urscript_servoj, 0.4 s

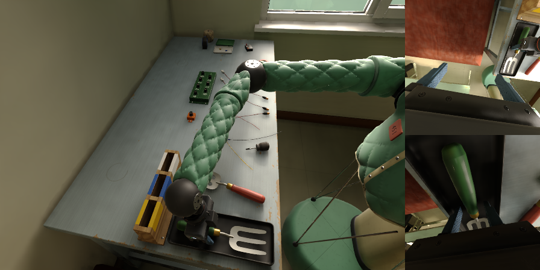R joints 90 -6 -93 79 107 -89 80, 637 342 25, -30 -2 -95, 7 -100 0, 50. L joints 5 108 10 111 112 -97 24, 569 596 294, 0 0 -100, 0 -100 0, 110. Torso joints 512. Camera 574 539 686, 22 -63 -74, -96 -28 -5
servoj([1.5663, -0.0975, -1.6251, 1.3731, 1.8743, -1.5618, 1.3884]) # right
rq_move(140) # right
servoj([0.0816, 1.8833, 0.1796, 1.9458, 1.9527, -1.6876, 0.4144]) # left
rq_move(0) # left
set_torso([0.512])

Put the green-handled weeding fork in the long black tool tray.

servoj([1.6295, -0.0931, -1.5679, 1.3916, 1.9265, -1.6166, 1.4202]) # right
rq_move(47) # right
servoj([0.0833, 1.8799, 0.1764, 1.9484, 1.9492, -1.6867, 0.4157]) # left
set_torso([0.515])
